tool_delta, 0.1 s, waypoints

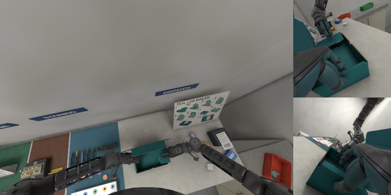R 136 829 -78, -53 84 -13, -82 -54 -20, 47, tips 15 15 124, 24 78 125, 6 77 125, -10 40 66. L -80 848 -123, 10 97 -21, -97 5 -22, 3, tips 15 -33 123, 24 -52 125, 6 -51 124, -10 -43 55. Base. Head 0 66. Camera 905, 0 91 41, 100 0 0

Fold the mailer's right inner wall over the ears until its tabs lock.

R500508508518500500478t501520497i499491499m500491497r500500497 L500500500500500499497t502466483i497508496m498523483r500500500 B500500500 E501500
